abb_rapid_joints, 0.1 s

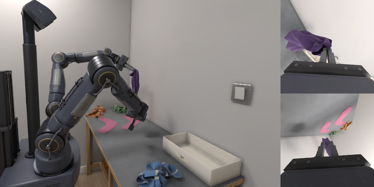R joints 13 31 21 106 55 38 83, 501 -15 939, 25 87 -43, -86 40 32, 18. L joints 5 6 18 76 5 45 60, 571 173 1232, 76 -44 -47, 41 -23 88, 5. Torso joints 409. Base. Camera 94 -906 1231, 44 89 -14, 90 -44 4
T_ROB_R: MoveAbsJ [13.2,30.6,20.7,106.1,55.2,38.3,83.3], vmax, fine, tool0;
T_ROB_R: g_MoveTo 17.9;
T_ROB_L: MoveAbsJ [5.0,6.2,17.8,76.2,5.0,44.6,59.9], vmax, fine, tool0;
T_ROB_L: g_MoveTo 4.8;
Set_torso [409.3];
Set_base [0.0,0.0,0.0];

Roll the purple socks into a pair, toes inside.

T_ROB_R: MoveAbsJ [16.7,32.7,27.0,108.8,71.6,32.7,95.5], vmax, fine, tool0;
T_ROB_L: MoveAbsJ [5.1,6.1,17.8,76.5,5.2,44.3,59.8], vmax, fine, tool0;
T_ROB_L: g_MoveTo 0.4;
Set_torso [410.1];
